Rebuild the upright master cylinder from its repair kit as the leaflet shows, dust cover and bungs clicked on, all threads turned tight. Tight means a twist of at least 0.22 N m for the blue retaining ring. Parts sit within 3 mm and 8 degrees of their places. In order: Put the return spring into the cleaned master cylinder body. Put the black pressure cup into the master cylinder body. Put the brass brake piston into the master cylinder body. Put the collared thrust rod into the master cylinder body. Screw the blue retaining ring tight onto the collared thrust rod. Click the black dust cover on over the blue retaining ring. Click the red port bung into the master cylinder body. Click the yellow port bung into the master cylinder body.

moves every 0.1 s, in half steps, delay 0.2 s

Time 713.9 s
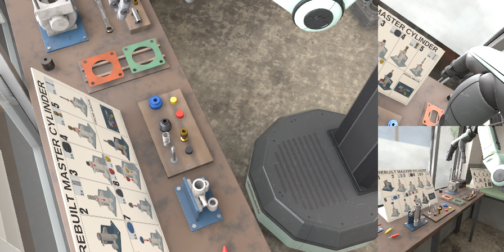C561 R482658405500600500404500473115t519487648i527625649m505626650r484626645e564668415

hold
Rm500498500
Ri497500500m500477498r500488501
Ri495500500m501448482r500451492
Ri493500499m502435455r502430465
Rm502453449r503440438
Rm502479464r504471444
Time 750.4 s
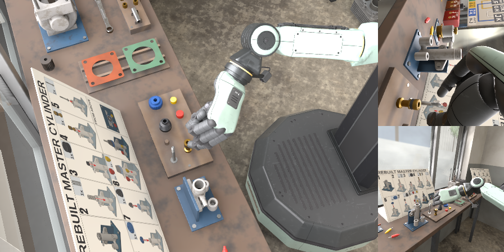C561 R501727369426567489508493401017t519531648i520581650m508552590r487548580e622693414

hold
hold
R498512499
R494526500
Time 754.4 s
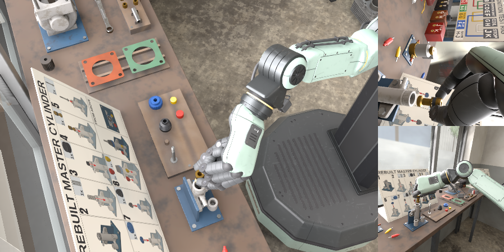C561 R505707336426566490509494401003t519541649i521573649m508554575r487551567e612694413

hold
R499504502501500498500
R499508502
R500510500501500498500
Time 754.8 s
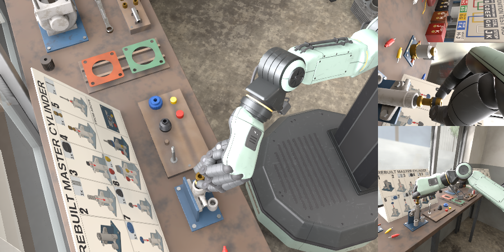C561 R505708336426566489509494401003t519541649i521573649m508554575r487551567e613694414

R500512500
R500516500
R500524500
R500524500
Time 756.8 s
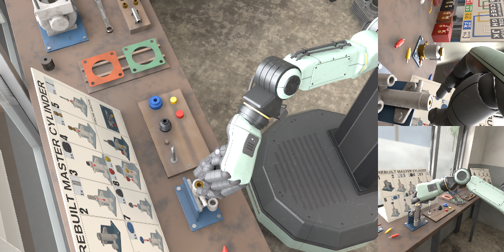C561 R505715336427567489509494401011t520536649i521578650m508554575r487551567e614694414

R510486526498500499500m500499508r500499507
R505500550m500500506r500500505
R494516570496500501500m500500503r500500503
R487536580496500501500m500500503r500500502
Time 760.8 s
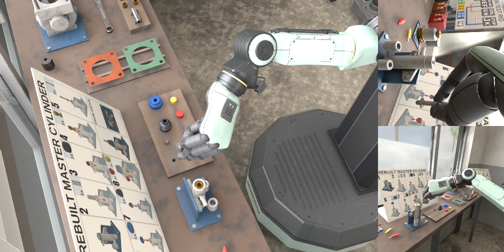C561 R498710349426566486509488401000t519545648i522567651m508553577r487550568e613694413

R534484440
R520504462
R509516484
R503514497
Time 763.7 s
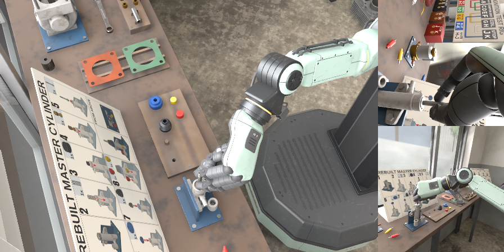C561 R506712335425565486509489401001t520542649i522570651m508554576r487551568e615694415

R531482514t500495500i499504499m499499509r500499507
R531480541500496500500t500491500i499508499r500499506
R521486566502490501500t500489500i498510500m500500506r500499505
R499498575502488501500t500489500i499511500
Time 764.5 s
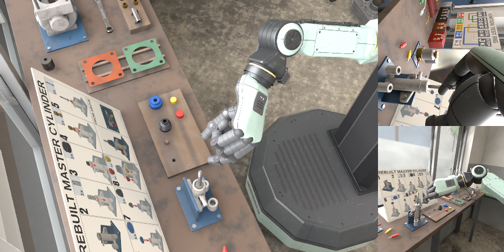C561 R510709354426564479519490402027t519524649i520587650m508552589r487549579e623693416

R452526585504482501500
R445530592504480501500
R441532592504480501500
R442534590503480503500
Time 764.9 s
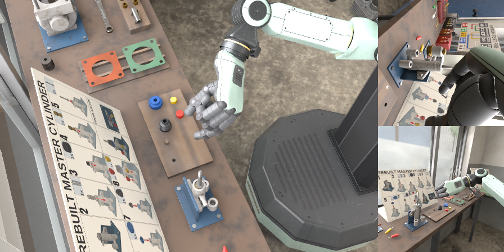C561 R501714372428563470533492406028t519524649i519588650m508552589r487549580e615694413

R440536588505482504500
R439538585506482502500
R441540578504484501500
R448540570504486501500
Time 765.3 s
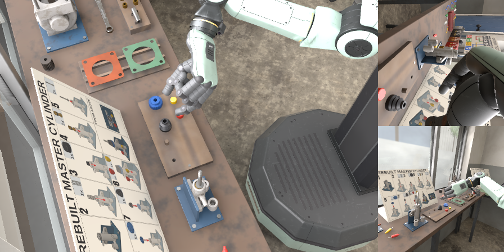C561 R488722391432561460547495412028t519524649i519589650m508552589r487549580e595693417

R464536547504490499500
R479528525504494499500
R491516510
hold
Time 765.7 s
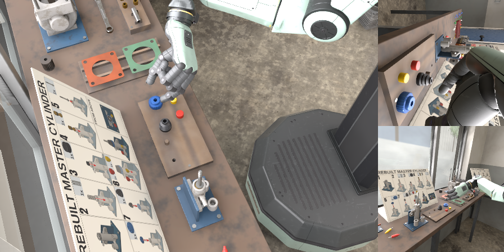C561 R479730404436561454556496417028t519524649i519588650m508552589r487549580e577687425

hold
R499516496
R498534493
R496544492
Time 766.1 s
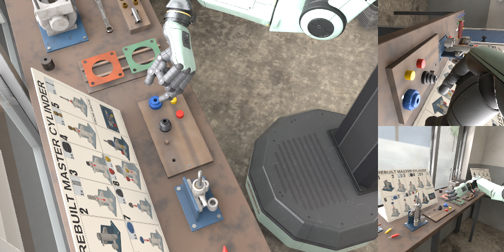C561 R478732405436562454556497417028t519524649i519588650m508552589r487549580e575687426

R496544494t500502500i500498500
R499534497
R500522500t500503500
R500512500t500505500i500496500
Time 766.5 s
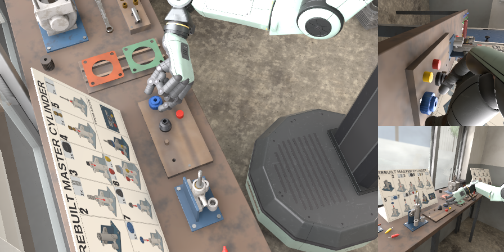C561 R477741403436562454556497417026t519525649i520588650m508552589r487549580e574686426

Rt500505500i500495500
Rt500505500i500495500
R500500500t500504500i501495500
Rt500499500i500499500
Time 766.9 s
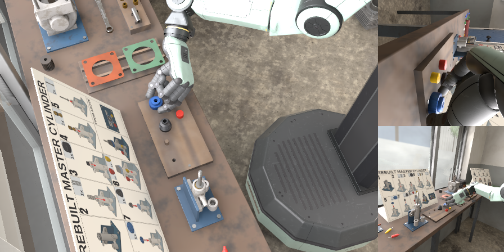C561 R477743403436562454556497417019t519530649i520584650m508552589r487549580e573686426

Rt501505499i501494499m500500499r500500499
Rt501511497i501488497m500500496r500500496
Rt501516496i502485496
R500498500m500500496r500500496
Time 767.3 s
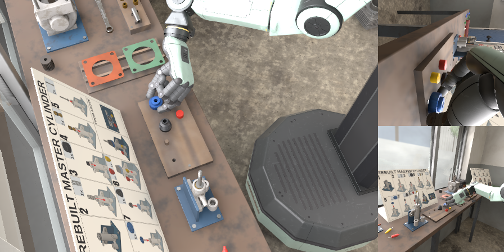C561 R477744403436562454556497417018t520531649i520582650m508552589r487549579e573686426

R501484498t501515496i502485496m500500496r500500497
R505464491m500500496r500500497
R511444472500496500500m500500496r500500497
R520430452500492500500m500500496r500501497
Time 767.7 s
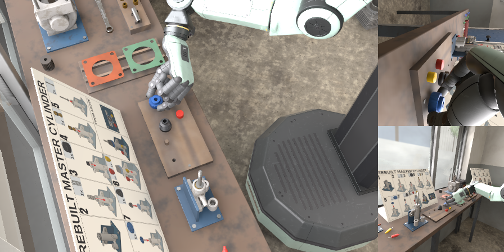C561 R477741403436562455556497417016t519532648i520581650m508552583r487549574e573686426

R526428437500490500500
R528430431497488501500m500500497r500501497
R530434428497486501500
R528436425498484499500m500501498r500501497
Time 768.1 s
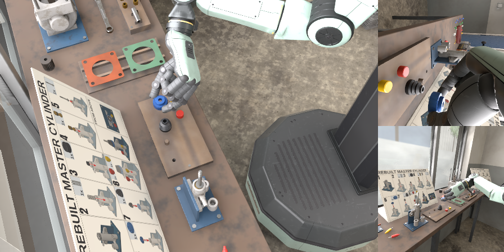C561 R482726392439562452561498421016t519532648i520581650m508552579r487550571e578688422

R531440424498484499500
R531442424498484499500
R531444422498484499500
R532444420498484499500
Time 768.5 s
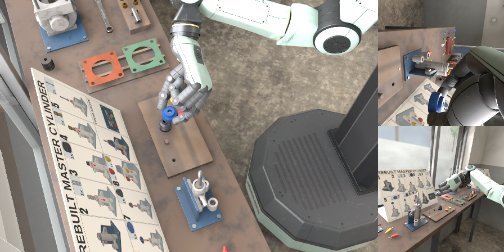C561 R489712375444562445569498428016t519532648i520581650m508553577r487551568e581689417

R533448418498484499500
R533452418497484501500
R533458416497486501500
R533464418498488499500
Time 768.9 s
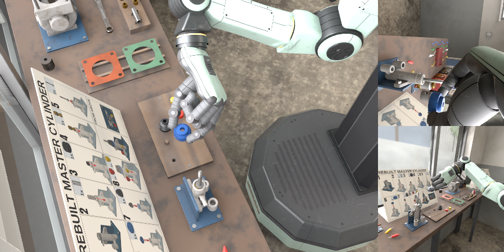C561 R497700356451563439577498436016t519532648i520581650m508553577r487551567e580689412

R529482429
R524502445
R514514469
R506518489
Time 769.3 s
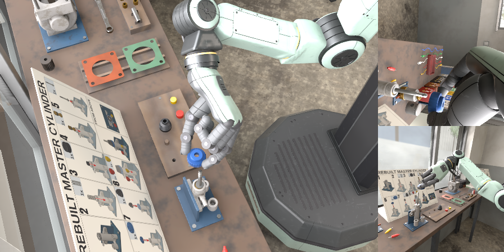C561 R503694339455563436581498441016t519532648i520581650m508553577r487551567e579689407

R501512498
hold
hold
hold
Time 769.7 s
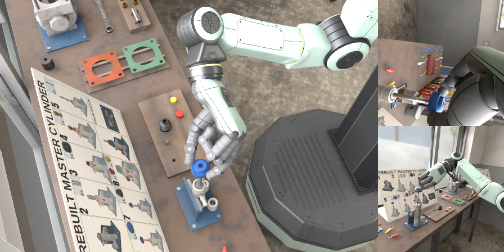C561 R505697336455562435581497441016t519532648i520581650m508553577r487551567e582689406

R499508502
R497514501
R498516499
R500516500
R500516500
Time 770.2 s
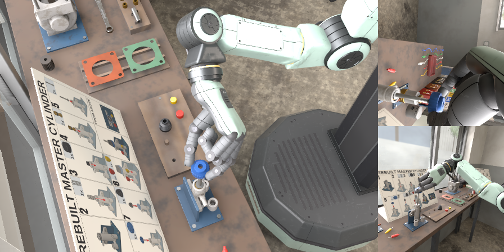C561 R505699337456562435581497441016t519532648i520581650m508553577r487551567e582690406

R500518500
R502532501t502515497m500501499r500501500
R502544501
R500548500
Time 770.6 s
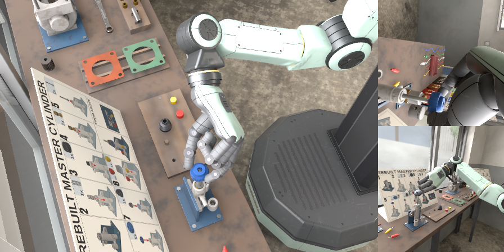C561 R504703336455562435581497441016t519532648i520581650m508553577r487551567e583690407

R500544500
R500532500
R500520500
R500516500
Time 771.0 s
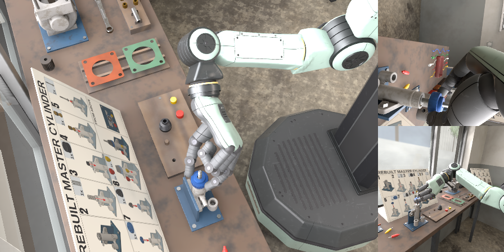C561 R505713336456562435581497442017t520532649i520581650m508554576r487552567e585691407

R502516501501502498500
R503510499500516500500
R506504496500532500500
R508500496500538500500
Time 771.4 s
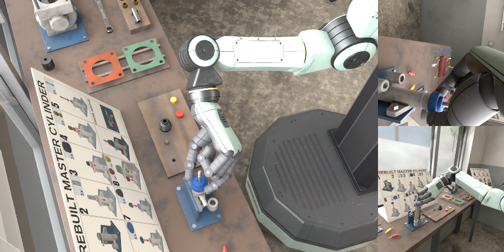C561 R505717336455562436581497441017t520532649i520581650m508554576r487552567e586691407

R507500498500538500500
R505502497500538500500
R503502497499538502500
R503500497499538502500
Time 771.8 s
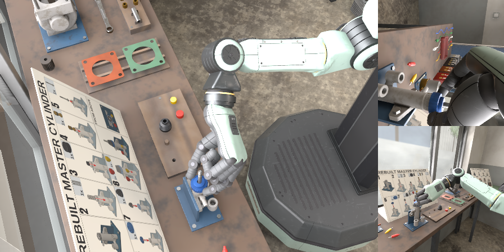C561 R505717336440563449563497422017t519532649i520581650m508554576r487552567e599693409

R502500494500540500500
R502502494500540500500t504515496
R504502495499536502500
R503500497499522502500
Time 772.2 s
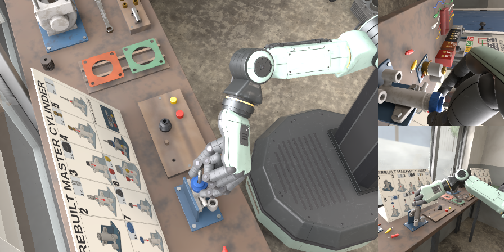C561 R505717336427563472534497406017t519532649i520581650m508554576r487552567e612694413

hold
hold
Rt502512498i501489498
R504500501t501504499i501496499
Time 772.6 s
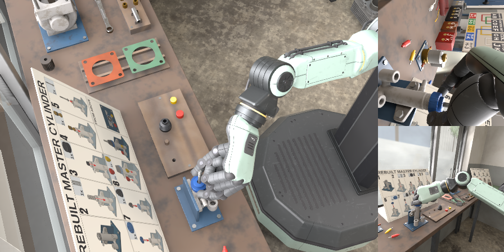C561 R505717336424562482521497402017t520532649i520581650m508554576r487552567e614694414

Rt500499500i500501500
R504502501499500502500
R506506500495500515500t500499500
R506508500493500529500i500500499
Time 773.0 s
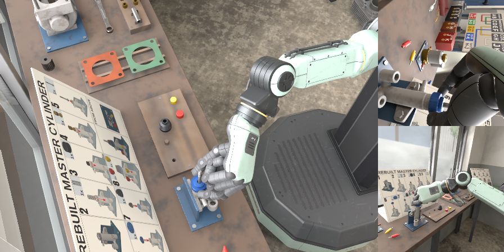C561 R505717336424562482521497402019t519531649i520582650m508554576r487552567e614694414

R504508499493500536500t501499500i500501500
R504508501493500536500t501499500
R500508513495500522500
R493504521i500499500m500500501r500500501
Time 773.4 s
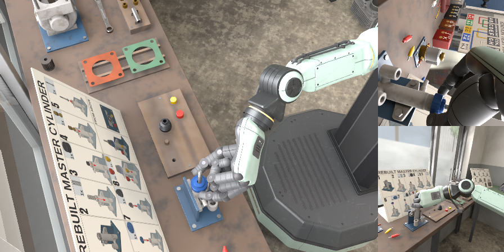C561 R506718336414547480521497402021t519529649i520583649m508554576r487552567e621693418

R476498517499498502500t500499500m500499502r500499502
R463498505
R476498471i501490499
R505500445500498500500i501489499
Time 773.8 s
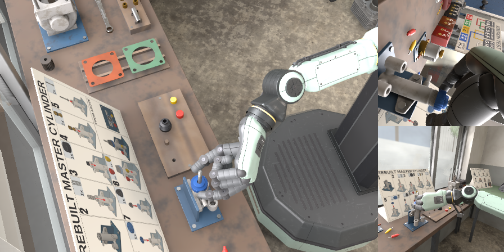C561 R505719338410538478523497403025t520528649i519591650m508554577r487551568e624693419

R527500467i500497500m500500503r500499502
R540500500500498500500i500501500m500499506r500499505
R549500505501496498500t501508499i500503500
R546498502t502511499m500500503
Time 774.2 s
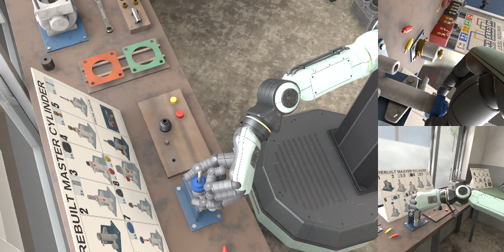C561 R503719332410537477523497403027t519521649i520581650m508553578r487550570e620694418

R522500528t501514498
R491502560500496500500t501513498
R471500543t500504499m500500502r500499501
R464498501498498499500t500498500i500501500m500500503r500499503
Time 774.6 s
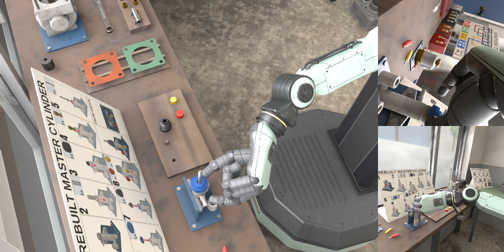C561 R511719335411538476525498403022t520527649i520584650m508552583r487550574e627692422

R454498487t499496501i499498500m500500504r500499503
R446500491500500500500i499495500
R466500474i500491500
R502500448500500500500t500499500i501490499
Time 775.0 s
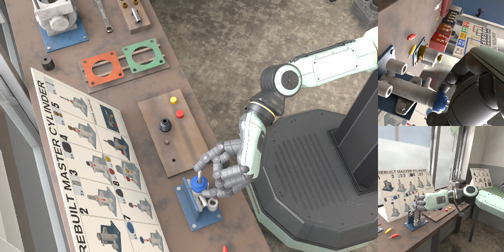C561 R505719338411538473528497404024t520530648i520592650m508552586r487549577e624693418

R530498459500498500500i500496499r500500501
R539496496i500501500m500500501
R546498506500496500500t501506499r500500501
R550500501500496500500t501510499r500500501
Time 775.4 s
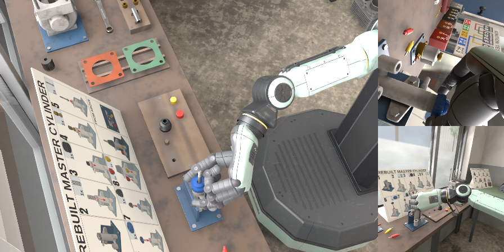C561 R503719332411538473528497404027t519522649i520582650m508552587r487548578e619694417

R528500524500496500500t502513499
R494500559t501514499
R471500550500498500500t500506500
R465500505t499499500m500500501
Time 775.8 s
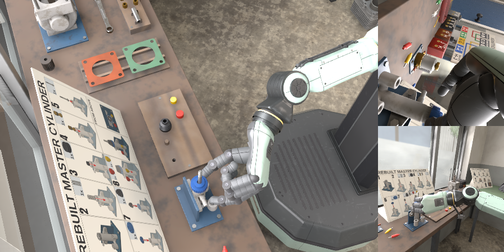C561 R511719335412537470531497405024t520526649i520585650m508552588r487548579e626693421

R457500484500500500500t500496500
R447500489500500500500t500496500i500494499
R463500478500500500500t500498500i500491499
R498500449i501490499
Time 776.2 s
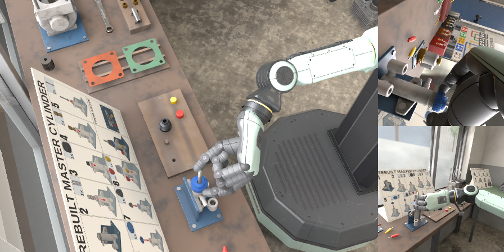C561 R506719339413537468533497406023t520530649i519591651m508552589r487548579e623693417

R527498456500498500500
R540498494500496500500i500501500r500500501
R547498511
R551498504500496500500t501509499
